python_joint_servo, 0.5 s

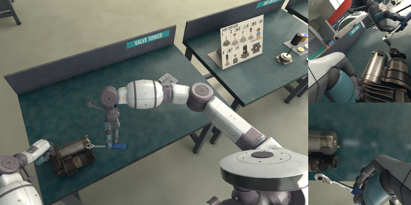R joints 125 2 -87 64 -58 95 -77, 674 274 129, -79 51 -33, 19 -31 -93, 12, tips 21 41 153, 34 71 154, 9 76 154. L joints 111 69 -69 69 125 -68 -64, 812 538 97, 12 -16 -98, -55 81 -20, 0, tips 30 -55 100, 25 -63 154, 8 -54 93. Torso joints 276. Base. Camera 209 401 1134, 45 -37 -81, -58 -81 5
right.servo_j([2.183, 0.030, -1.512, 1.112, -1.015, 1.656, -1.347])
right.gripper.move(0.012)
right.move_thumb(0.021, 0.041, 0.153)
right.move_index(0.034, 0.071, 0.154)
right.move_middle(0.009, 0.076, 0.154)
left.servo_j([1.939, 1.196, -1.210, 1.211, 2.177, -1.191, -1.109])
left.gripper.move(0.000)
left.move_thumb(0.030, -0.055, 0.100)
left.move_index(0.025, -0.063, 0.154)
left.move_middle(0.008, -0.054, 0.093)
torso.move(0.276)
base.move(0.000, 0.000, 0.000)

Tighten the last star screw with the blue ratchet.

right.servo_j([2.241, 0.179, -1.597, 1.618, -1.185, 1.046, -0.400])
right.gripper.move(0.000)
right.move_thumb(0.036, 0.087, 0.128)
right.move_index(0.031, 0.058, 0.150)
right.move_middle(0.007, 0.047, 0.137)
left.servo_j([1.925, 1.183, -1.223, 1.196, 2.164, -1.186, -1.121])
left.move_thumb(0.030, -0.054, 0.100)
left.move_index(0.024, -0.068, 0.155)
